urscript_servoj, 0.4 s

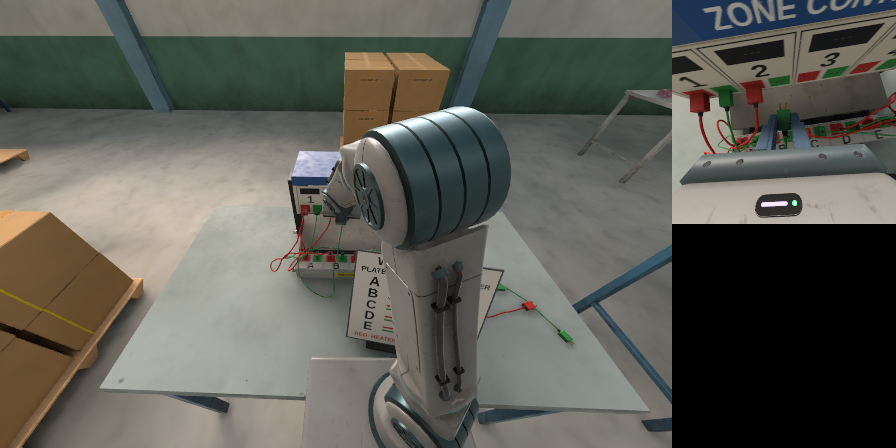R joints -45 15 -27 121 -27 17 50, 556 135 256, 55 -6 -84, -9 -100 1, 19. Torso joints 602. Base. Camera 5 151 767, 71 1 -70, 1 -100 0
servoj([-0.7915, 0.2671, -0.4725, 2.1118, -0.4696, 0.2959, 0.8738])
rq_move(211)
set_torso([0.602])
set_base([0.000, 0.000, 0.0000])

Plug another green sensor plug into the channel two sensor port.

servoj([-0.6626, 0.3416, -0.3978, 2.0875, -0.4398, 0.1557, 0.7579])
rq_move(255)
set_base([0.000, 0.000, -0.0005])
